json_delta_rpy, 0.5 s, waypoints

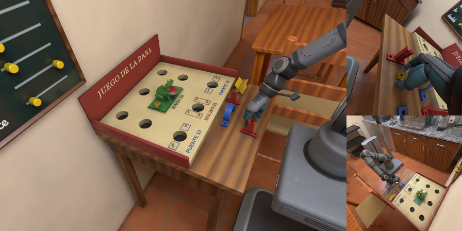R 300 -114 17, 0 0 -100, 59 80 0, 18, tips 13 18 104, 13 59 106, 6 36 62. Base. Camera 258 495 623, 38 -60 -70, -88 -47 -8

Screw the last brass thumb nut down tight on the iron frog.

{"arm": {"position": {"x": -0.5, "y": 0.4, "z": -0.9}, "grip": 0.13, "thumb": {"thumb_x": 0.1, "thumb_y": 5.1, "thumb_z": -0.4}, "index": {"index_x": 0.4, "index_y": -9.0, "index_z": -1.2}, "middle": {"middle_x": 0.0, "middle_y": 0.2, "middle_z": -0.2}}, "base": {"forward": 0.2, "left": 0.2, "turn_left": 0.1}}
